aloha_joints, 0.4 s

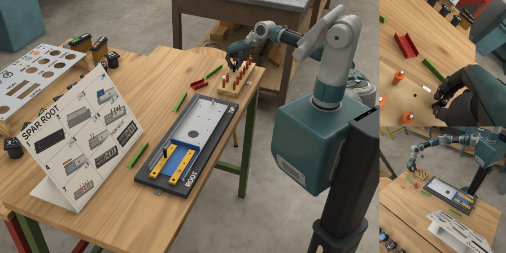R joints 77 45 -75 58 95 -53 -25, 716 -282 58, 3 3 -100, 86 51 4, 7, tips 15 35 125, 24 57 125, 6 58 126, -10 41 66, -21 39 59. Torso joints 691. Base. Camera -437 768 1013, 63 -44 -64, -58 -82 0
[1.341, 0.793, -1.318, 1.010, 1.664, -0.918, -0.436, 0.08, 0.015, 0.035, 0.125, 0.024, 0.057, 0.125, 0.006, 0.058, 0.126, -0.010, 0.041, 0.066, -0.021, 0.039, 0.059, 0.691, 0.000, 0.000, 0.000]

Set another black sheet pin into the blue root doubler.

[1.394, 0.807, -1.306, 1.044, 1.646, -0.978, -0.392, 0.00, 0.015, 0.042, 0.123, 0.023, 0.054, 0.125, 0.006, 0.054, 0.124, -0.010, 0.041, 0.066, -0.021, 0.039, 0.059, 0.691, 0.000, 0.000, 0.000]
